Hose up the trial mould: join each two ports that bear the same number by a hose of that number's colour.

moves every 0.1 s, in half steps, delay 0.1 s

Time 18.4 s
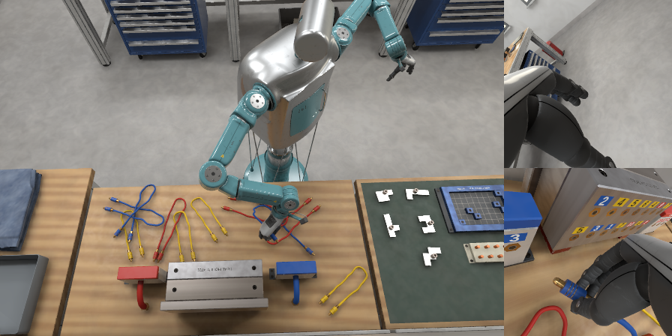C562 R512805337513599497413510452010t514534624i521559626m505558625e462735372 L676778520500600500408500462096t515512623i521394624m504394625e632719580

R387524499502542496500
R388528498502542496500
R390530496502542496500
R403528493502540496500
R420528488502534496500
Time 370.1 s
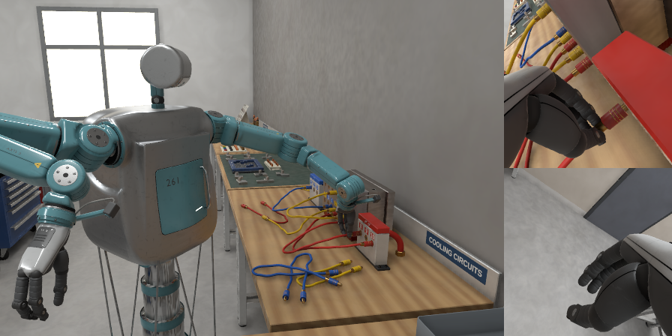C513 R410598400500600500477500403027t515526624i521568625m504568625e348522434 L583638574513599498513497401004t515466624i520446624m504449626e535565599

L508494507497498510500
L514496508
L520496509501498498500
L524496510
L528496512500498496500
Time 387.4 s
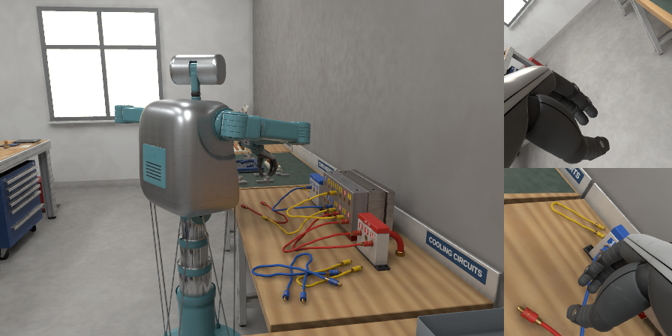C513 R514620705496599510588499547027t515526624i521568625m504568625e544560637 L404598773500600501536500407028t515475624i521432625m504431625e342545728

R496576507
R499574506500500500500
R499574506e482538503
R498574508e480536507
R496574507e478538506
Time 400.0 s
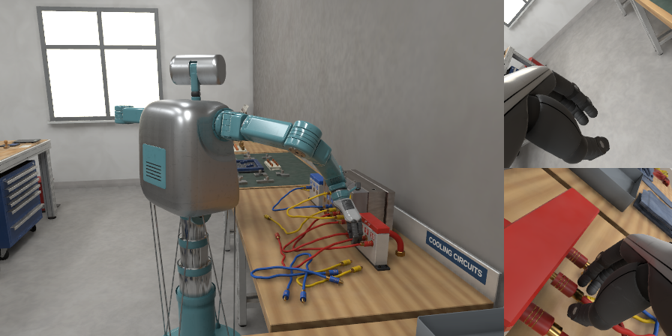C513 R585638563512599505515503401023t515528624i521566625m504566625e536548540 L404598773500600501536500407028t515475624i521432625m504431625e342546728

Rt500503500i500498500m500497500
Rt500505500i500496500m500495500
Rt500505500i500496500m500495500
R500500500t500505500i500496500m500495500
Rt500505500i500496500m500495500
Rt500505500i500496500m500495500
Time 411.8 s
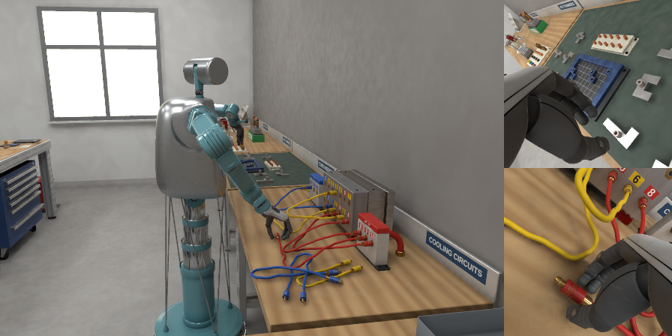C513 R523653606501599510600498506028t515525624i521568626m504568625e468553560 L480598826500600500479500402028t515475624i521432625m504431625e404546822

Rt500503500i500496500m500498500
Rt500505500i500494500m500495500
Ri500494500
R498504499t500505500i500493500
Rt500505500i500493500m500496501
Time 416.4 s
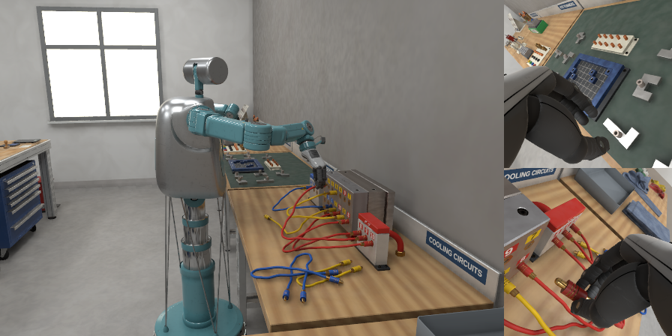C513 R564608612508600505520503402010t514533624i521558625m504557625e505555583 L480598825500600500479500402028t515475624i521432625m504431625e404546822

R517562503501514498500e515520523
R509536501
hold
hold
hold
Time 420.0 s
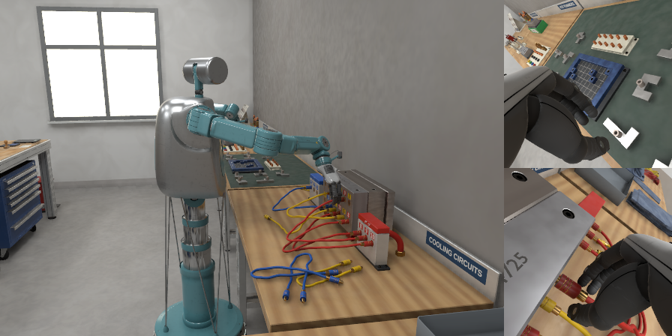C513 R578619614515599505514503401024t515527624i521566625m504566625e510559591 L480598825500600500479500402028t515475624i521432625m504431625e404546822

hold
Rt500503500i500497500m500497500
Rt500505500i500495500m500495500
Rt500505500i500495500m500495500
Rt500505500i500494500m500494500
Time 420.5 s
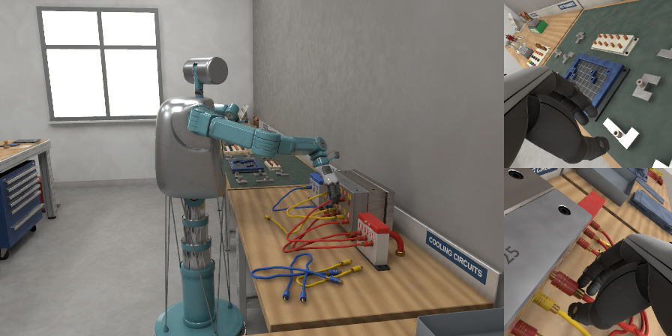C513 R577619614516599506515504401017t515530624i521563626m504563626e510559591 L480598825500600500479500402028t515475624i521432625m504431625e404546822

Rt500505500i500494500m500494500
Rt500505500i500494500m500494500
Rt500505500i500499500m500494500
Rt500500499i500500499m500494499
Rt500500499m500493499
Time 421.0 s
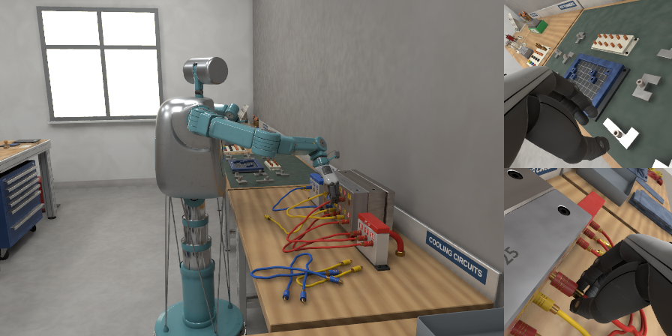C513 R577619614516599506515504401008t515534625i521559626m504557627e510559591 L480598825500600500479500402028t515475624i521432625m504431625e404546822

Rt501511497i499491498m501495498
Rt503529489i499481493m501490494
Rt506543478i498472487m501485491
Rt506545474i497470484m501483490
hold
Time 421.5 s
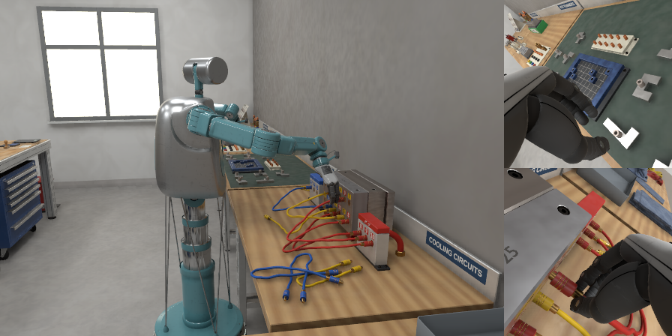C513 R577619614516599506515504401004t514536624i522556626m501555626e510559591 L480598825500600500479500402028t515475624i521432625m504431625e404546822

Rt507540479i498474486m504486492
Rt505537481i498475487m502486492
Rt506541477i497472485m501484491
Rt505536482i499476488m502486492
Rt503534484i499477489m499487493
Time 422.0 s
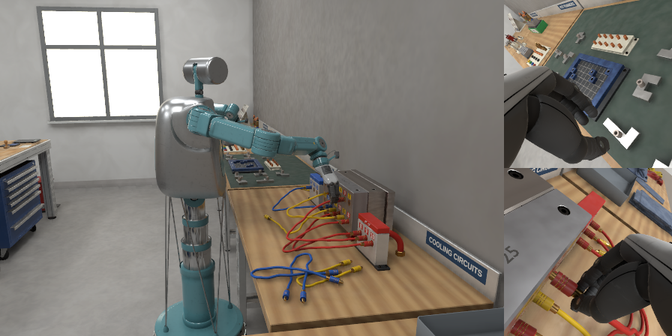C513 R577619614515599506515504401005t517536625i521556626m508555626e510559591 L480598825500600500479500402028t515475624i521432625m504431625e404546822

Rt503538480i498474487m497485492
R503500499500500504500t505543475i498470484m499483490
R504496500497500512500t506545474i499469483m500482490
R507494504497500517500
R512494507t507541477i498472485m504484491e516488524
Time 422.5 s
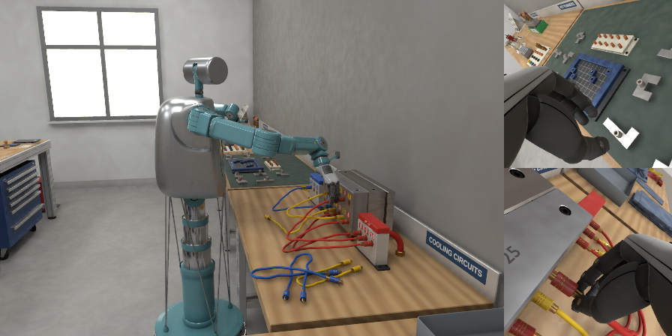C513 R578619614510599505515503401004t514536624i521556626m501555626e512559594 L480598825500600500479500402028t515475624i521432625m504431625e404546822

R517494507t508545474i498469483m504482490
R521492508502498497500
R524494510
R528494512503498495500i498468483
R529492515
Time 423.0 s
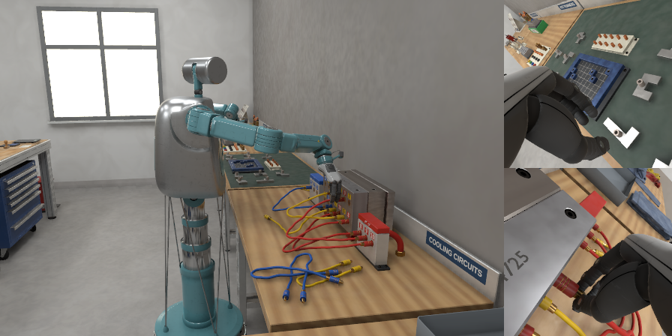C513 R579618614507600505515504401004t513537624i520557626m500556626e514557596 L479597825501600500479501402028t515475624i521432625m504431625e404546822

R523494512
R517494507
R502500501499500497500
R492502498499500502500
R494502499
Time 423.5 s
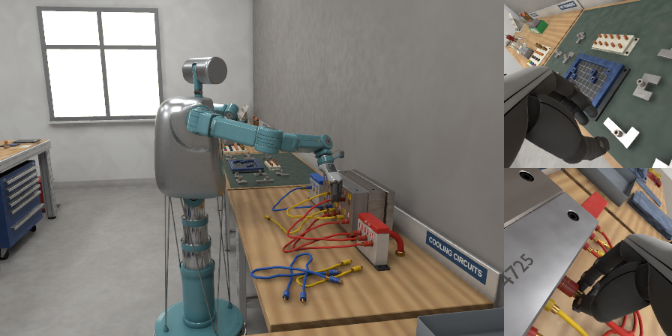C513 R579618614507600505514503401004t513537624i521557626m501556626e513558595 L479598825501600500479500402028t515475624i521432625m504431625e404546822

R496502500
hold
hold
R499502502t508542476i497470484m504483491
R499498502t505527488i498483492m503493495
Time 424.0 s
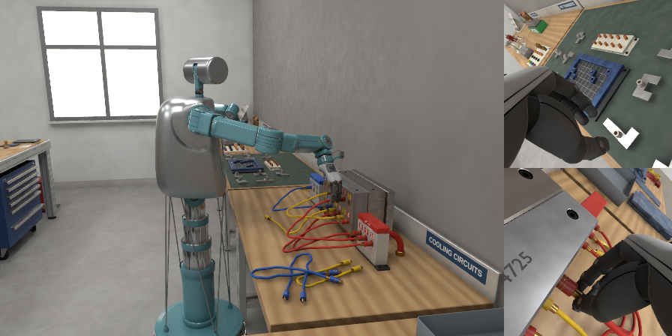C513 R579618614507600505514504401004t514537624i522557626m502556626e513558595 L480598826500600500479500402028t515475624i521432625m504431625e404546822

R493480500t502502498i499502498m502505498
R480462498498500499500t500488500i500511499m501512498
R456450492t500486500i501511499m501512499
R436452490496500500500t500487501i501510500
R427468487496500500500t500495500i500503500m500503500
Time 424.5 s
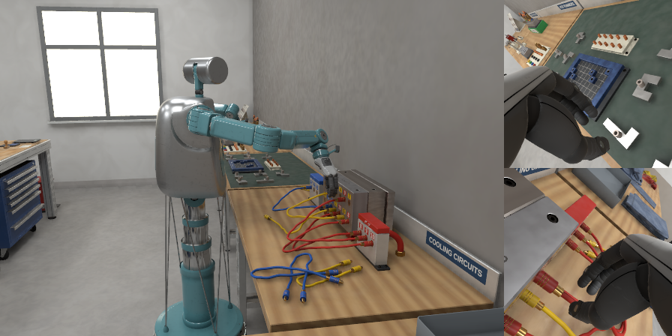C513 R571610613507600503515502401027t515526624i521568625m504569625e509554589 L479598826501600500479500402028t515475624i521432625m504431625e404546822

R426482488496500500500e466488455
R432492490m500499500e472492465
R447496492e475496471
R471500494e486498485
hold
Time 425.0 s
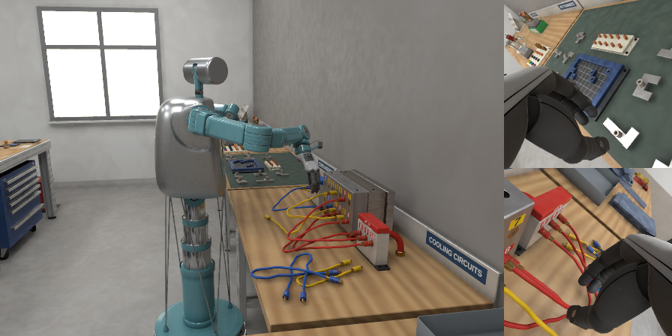C513 R556607611508600501515500401028t515525624i521568625m504568625e502553580 L480598825500600500479500402028t515475624i521432625m504431625e404546822

hold
hold
hold
B500499500
R500500500 B498493503
B495481508
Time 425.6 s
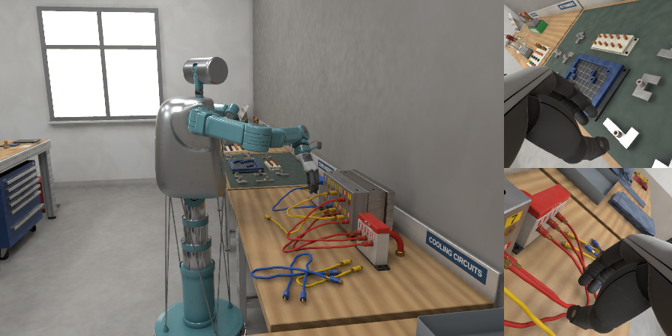C513 R556607611507600501515500401028t515525624i521568625m504568625e503553579 L479598825500600500479500402028t515475624i521432625m504431625e403546821

B492467514
B490455519
B488446522
B487441524
B487441525
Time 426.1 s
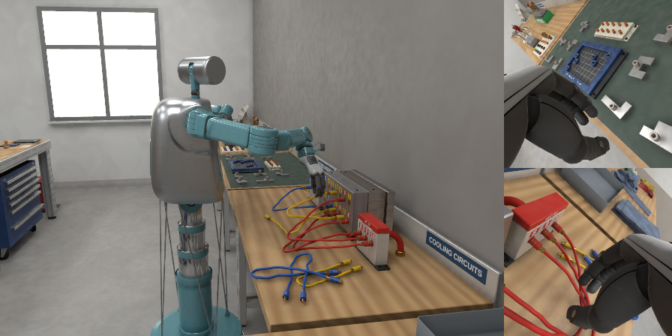C513 R560607594507600502522500402028t515525624i521568625m504568625e509553560 L468598803500600500486500401028t515475624i521432625m504431625e392546794

B488443524
B489449522
B491458518
B493470513
B496484507
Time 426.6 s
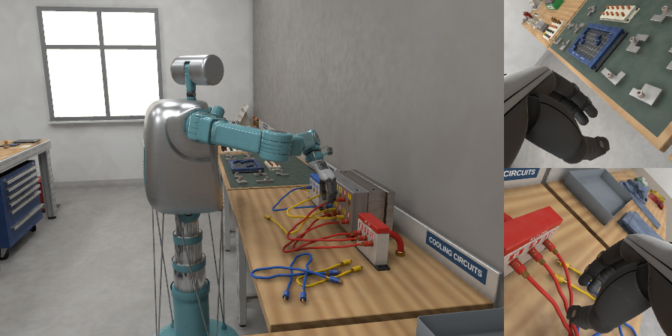C513 R565607578507600502529500404028t515525624i521568625m504568625e517553540 L458597778500600501494501400028t515475624i521432625m504431625e383546764

hold
hold
hold
hold
hold
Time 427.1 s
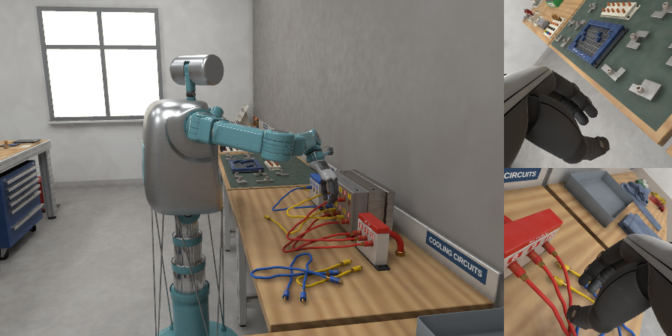C513 R565607578507600502530500405028t515525624i521568625m504568625e517553539 L457598778500600500494500400028t515475624i521432625m504431625e383546763

hold
hold
hold
hold
R488500521500486500500
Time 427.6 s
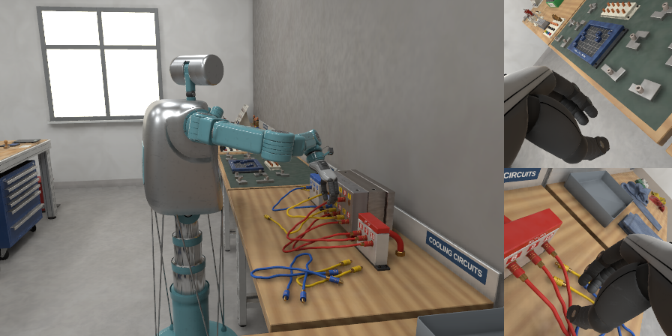C513 R565607578507600502530500405028t515525624i521568625m504568625e517553539 L457598778500600500494500400028t515475624i521432625m504431625e383546763

R475502543500470500500
R460502564500458500500
R451502575500450500500
R448502583501444498500
R447504585501442498500e513502522
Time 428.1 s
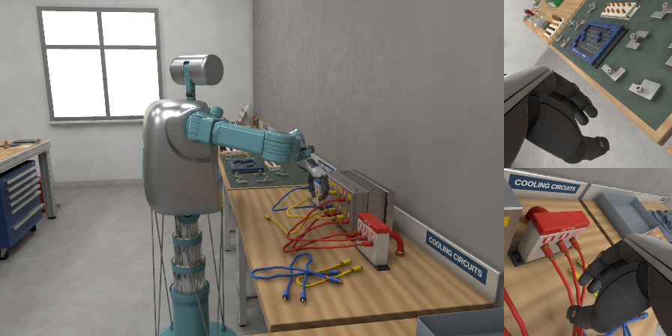C513 R555607594507600505564499423028t515525624i521568625m504568625e519554541 L457598778500600500494500400028t515475624i521432625m504431625e383546763

R447502585500442500500e516498524
R450502584500442500500e518500529
R450502584502442501500e517504531
R448502583502444501500e517504534
R448502583503444499500e517504538
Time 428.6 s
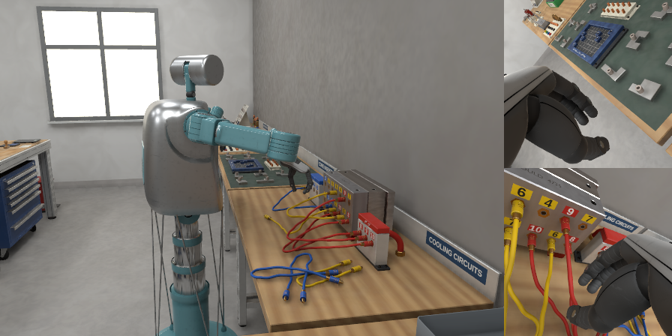C513 R542608617504600508594499466028t515525624i521568625m504568625e524555550 L457598778500600500494500400028t515475624i521432625m504431625e383546763

R449502586503442499500e517502542
R449502586502442501500
R448502583502444501500
R451502578503448499500
R455502571503450499500e511500541
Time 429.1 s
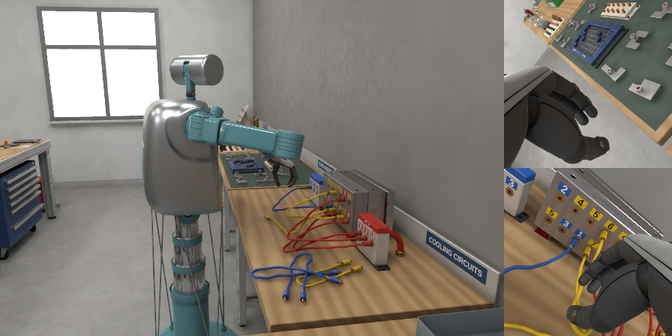C513 R528609639500600510599499516028t515525624i521568625m504568625e528556561 L457598778500600500494500400028t515475624i521432625m504431625e383546763

R460502567500454500500e512496539
R463502562500458500500e510496538
R469502552502466501500
R477500540502474501500
R487500522502484501500
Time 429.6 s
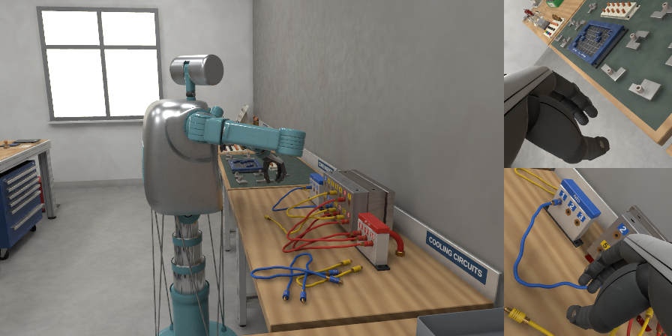C513 R519609654497599509587498549028t515525624i521568625m504568625e530556571 L457598778500600500494500400028t515475624i521432625m504431625e383546763

hold
hold
hold
R497526501500502500500
R496554502
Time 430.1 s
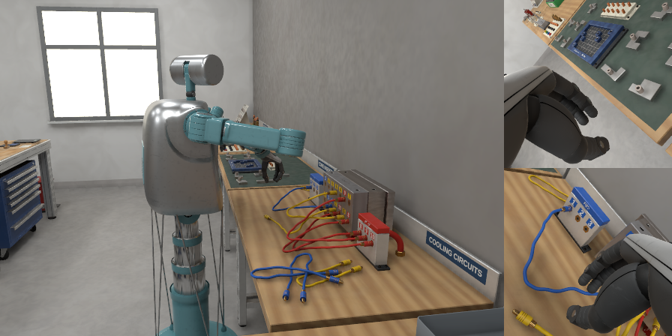C513 R518611655496599510586498551028t515525624i521568625m504568625e530557571 L457598778500600500494500400028t515475624i521432625m504431625e383546763

R495572504e493542508
R495576504e490542508
R496578507e489544510
R496576507e488544509
R496576507e488544509
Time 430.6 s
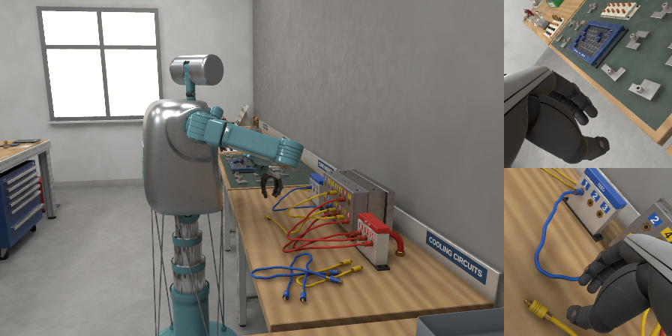C513 R517631657496599510586498551028t515525624i521568625m504568625e528568574 L457598778500600500494500400028t515475624i521432625m504431625e383546763

R498574508e485542510
R499576506e484542511
R498574508e484540511
R496564507e484536511
R497550505e486528508
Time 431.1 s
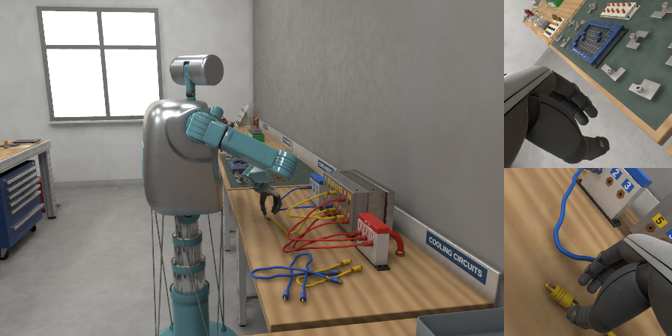C513 R517650659496599510586499551028t515525624i521568625m504568625e524579577 L457598778500600500494500400028t515475624i521432625m504431625e383546763

R499530502e492516505
hold
hold
Rt501505499i500497499m500499500
R500502500t502518495i500489497m500495498
Rt503531489i499480494m500490497
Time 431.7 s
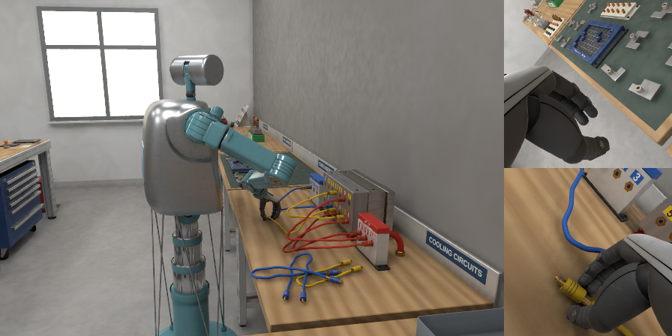C513 R516654659496599510586498551025t515527624i521567625m504568625e523581577 L457598778500600500494500400028t515475624i521432625m504431625e383546763

R500502500t504534485i499478492m500488496
Rt504528487i499478491
Rt504528487i499476490m500490497
R500504500t504529485m501489496
R500506500t504530485
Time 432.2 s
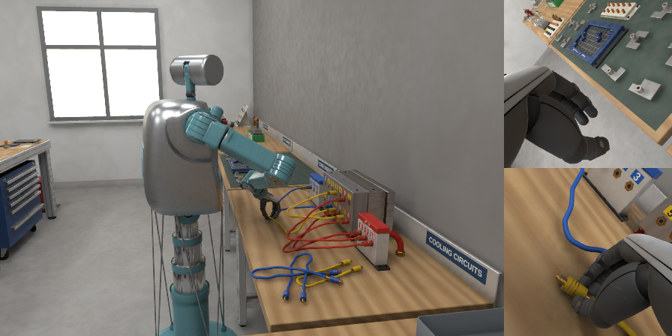C513 R516654659496599510586498551010t515537622i516563624m504560623e523581577 L457598778500600500494500400028t515475624i521432625m504431625e383546763

R501508498
hold
hold
R501484498
R503460499
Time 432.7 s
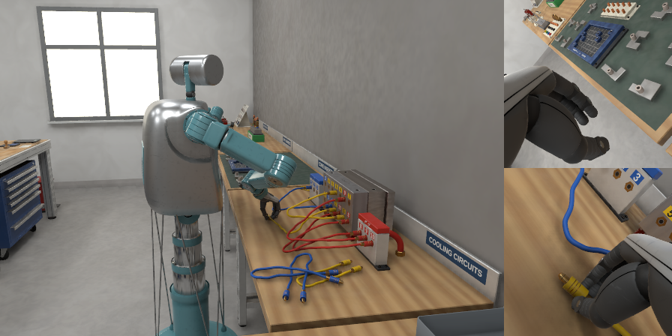C513 R516654659496599510586498551009t516536622i516563624m504559623e523581577 L457598778500600500494500400028t515475624i521432625m504431625e383546763

R506440501e515466498
R506432501e518460497
R509418501500502500500e519452495
R510406494499504502500e519448491
R510402476499512502500e517448480
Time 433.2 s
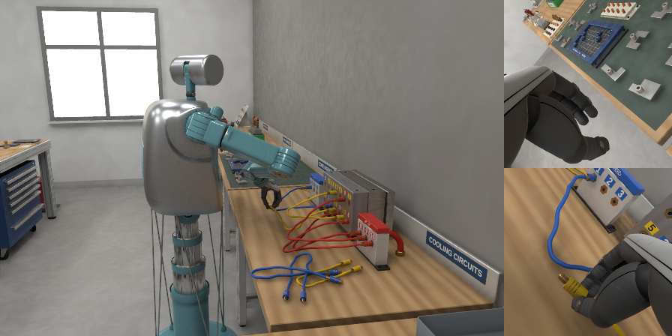C513 R518636659496599510587498550009t516537622i516563624m504560623e527570575 L457598778500600500494500400028t515475624i521432625m504431625e383546763

R508410451499522502500e510454467
R507422421499534502500e501462447
R510432401499546502500e494470436
R529442401499554502500e490472438
R548452412499558502500e489476444
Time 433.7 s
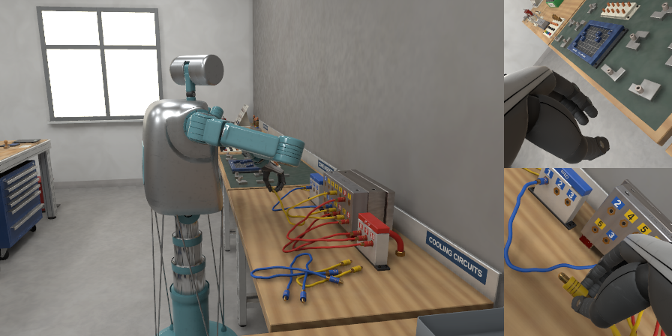C513 R521614641497599511597500524009t516537622i516563624m505560623e527560561 L457598778500600500494500400028t515475624i521432625m504431625e383546763

R555466414499560502500e485480451
R552478412499562502500e483484450
R548490412499562502500e481490454
R549498417499562502500e482494464
R561506432499562502500
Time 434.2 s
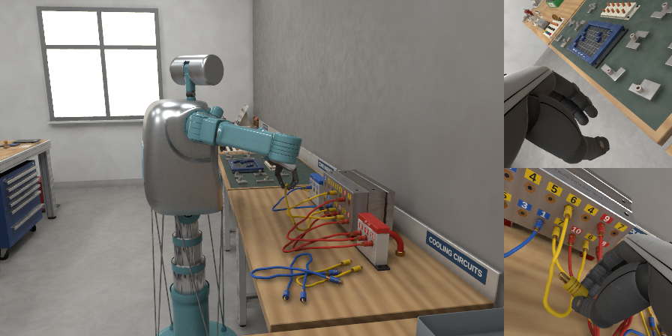C513 R534608618502599512595502469009t515537622i516563624m505560623e522556548 L457598778500600500494500400028t515475624i521432625m504431625e383546763

R575508444499562502500
R581510453500560500500
R581512457500560500500
R571516466500554500500
R561520476498548499500
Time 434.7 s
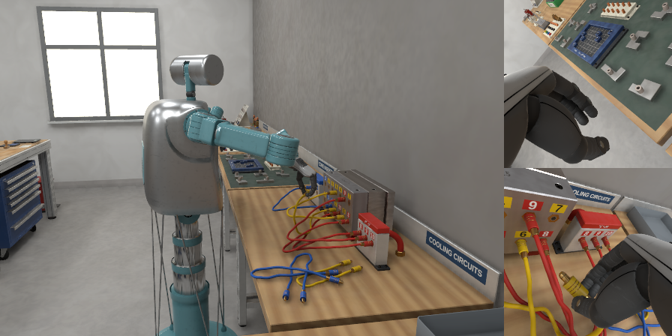C513 R554610604506599511565504424009t516537622i516563624m505560623e522558548 L457598778500600500494500400028t515475624i521432625m504431625e383546763

R556526484498546499500e515510534
R552528491500544500500
R543528498500536500500
R532526500498528499500
R518516501499516497500
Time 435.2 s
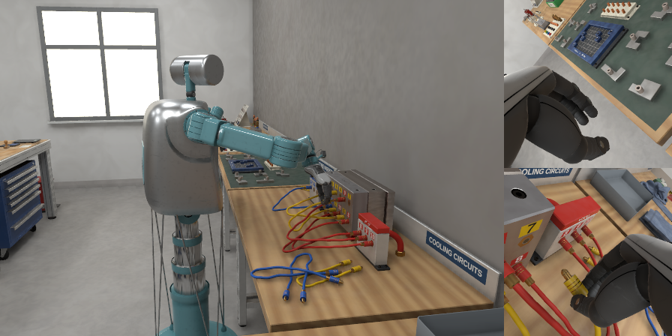C513 R567617601509599507531504405009t518537622i516563624m505559623e526562557 L457598778500600500494500400028t515475624i521432625m504431625e383546763

hold
hold
hold
R515498502498494508500
R531498507495490513500i504475490m500492497
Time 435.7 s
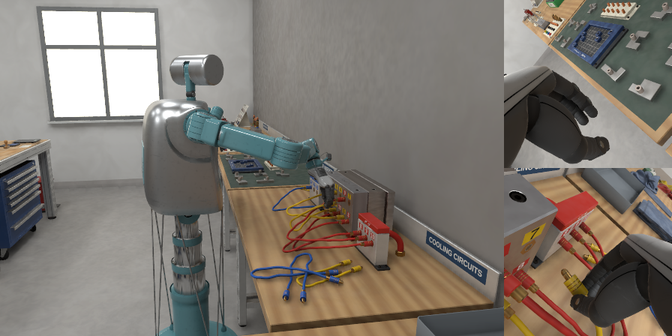C513 R569619601510599507527504404009t518537622i516563624m505559623e526562559 L457598778500600500494500400028t515475624i521432625m504431625e383546763

R537498508494488515500
R533498508495490513500
R519498504498494508500i501474489
R506498501
Rt502532483i499472488m500490496
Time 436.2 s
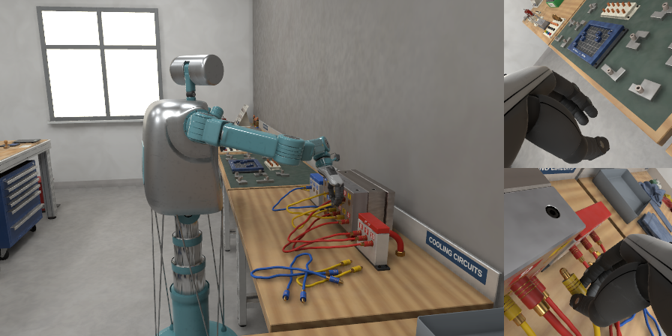C513 R576618603499600503534503406008t519537622i522563625m504558623e528561565 L457598778500600500494500400028t515475624i521432625m504431625e383546763

hold
hold
R503500499500504500500t502534483i497472488m501490496
R505498499500510500500
R507498500500514500500e505492515
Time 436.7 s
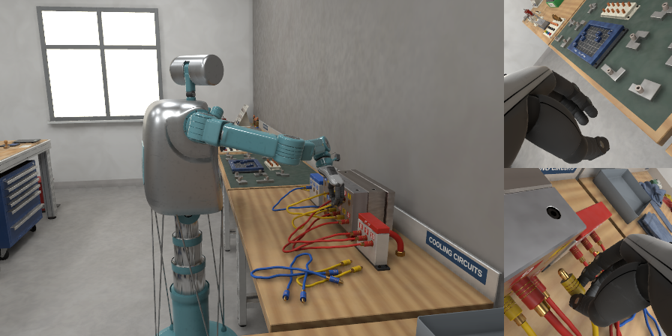C513 R576618603499600504532504405007t519538622i521563626m504557623e528561566 L457598778500600500494500400028t515475624i521432625m504431625e383546763

R507500500500514500500t501534482i499470486m500489495
hold
hold
hold
R503500499497490501500
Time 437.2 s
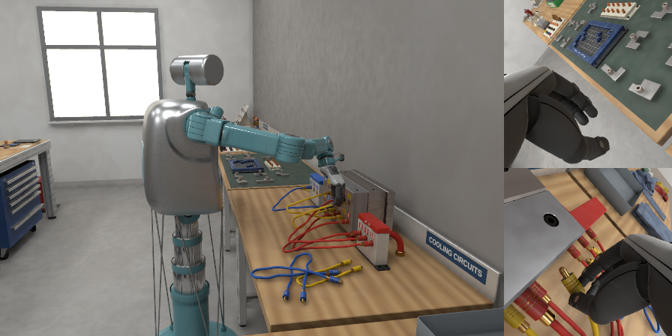C513 R577618603500600504524504403007t520538623i522564626m503556623e529560567 L457598778500600500494500400028t515475624i521432625m504431625e383546763

R506502501497482501500
R511502502500482500500
R515502502500488500500
R517498503500496500500
R519496504
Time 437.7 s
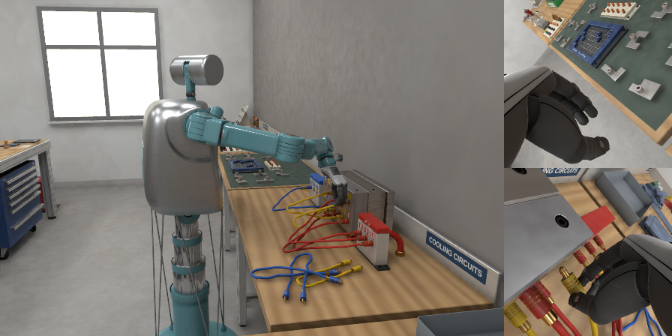C513 R580619603499600503535503406007t520538623i522564626m503556623e529559568 L457598778500600500494500400028t515475624i521432625m504431625e383546763

R519492504501504498500
R519488507
R518490506500502496500
R511494504499502497500e501490505
hold
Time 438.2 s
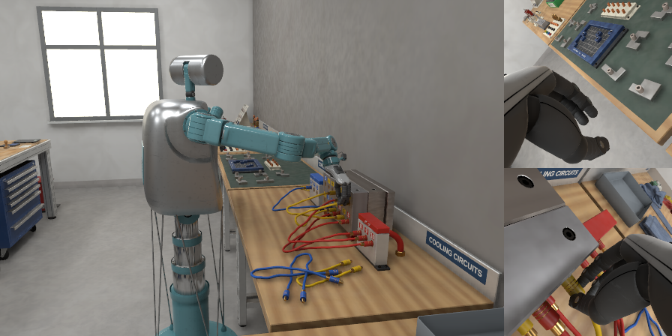C513 R582617604499600503533503405007t519537623i522563626m503556623e530559570 L457598778500600500494500400028t515475624i521432625m504431625e383546763

hold
R507498504501498498500
hold
Rt502533483i498472488m502491496
Rt500519492i498483493m501498498
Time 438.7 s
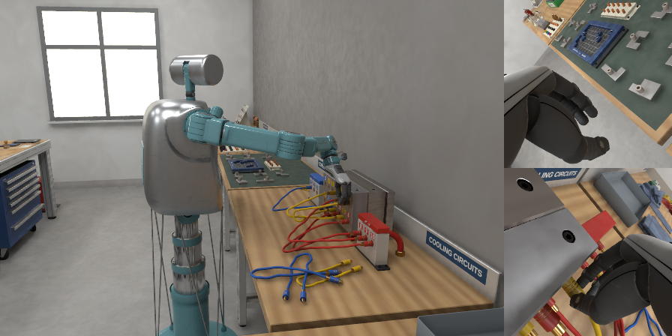C513 R582617604499600503532503405006t518538623i522562626m503556623e530558571 L457598778500600500494500400028t515475624i521432625m504431625e383546763

Rt498499499i500498498m500508501
Rt498488501i501505499m500512501
Rt498486501i502506499m500512502
Rt499487501i501506500m501507501
Rt500495501
